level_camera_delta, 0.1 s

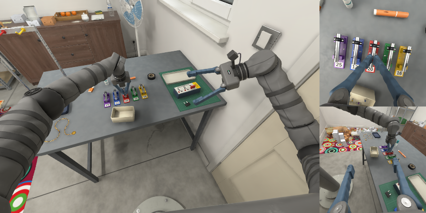R 139 366 425, -89 46 5, -9 -28 96, 124. L -226 577 630, -9 96 27, 95 0 32, 3. Camera 624, 0 75 66, 100 0 0

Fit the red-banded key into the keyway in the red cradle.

L500501500491500497499
